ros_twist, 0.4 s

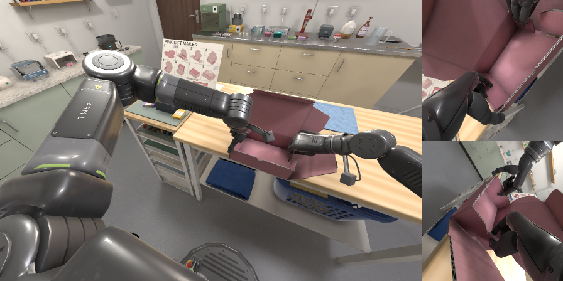R 542 -105 901, 40 9 -91, 2 99 11, 0, tips 12 42 120, 17 54 124, 7 45 63, -10 42 56, -22 42 51. L 481 110 915, -13 23 -96, -95 25 19, 47, tips 16 -5 124, 16 -90 126, 6 -44 74, -10 -41 65, -21 -39 59. Base. Head 24 44. Camera 94 32 1357, 61 29 -73, 41 -91 -3

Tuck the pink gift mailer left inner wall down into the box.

right_twist: {linear: {x: -0.001, y: 0.001, z: 0.001}, angular: {x: 0.00, y: 0.00, z: 0.00}}
right_gripper: {position: 0.000}
right_thumb: {thumb_x: 0.000, thumb_y: 0.000, thumb_z: 0.000}
right_index: {index_x: 0.000, index_y: 0.000, index_z: 0.000}
right_middle: {middle_x: 0.000, middle_y: 0.000, middle_z: 0.000}
right_ring: {ring_x: 0.000, ring_y: 0.000, ring_z: 0.000}
right_little: {little_x: 0.000, little_y: 0.000, little_z: 0.000}
left_twist: {linear: {x: 0.022, y: 0.020, z: 0.004}, angular: {x: 0.02, y: 0.12, z: -0.67}}
left_gripper: {position: 0.028}
left_thumb: {thumb_x: 0.002, thumb_y: -0.045, thumb_z: -0.003}
left_index: {index_x: 0.004, index_y: 0.044, index_z: -0.002}
left_middle: {middle_x: 0.000, middle_y: 0.000, middle_z: -0.006}
left_ring: {ring_x: 0.000, ring_y: 0.000, ring_z: -0.005}
left_little: {little_x: 0.002, little_y: 0.000, little_z: -0.005}
cmd_vel: {linear: {x: 0.000, y: 0.000}, angular: {z: 0.000}}
head: {pan: 0.00, tilt: 0.00}
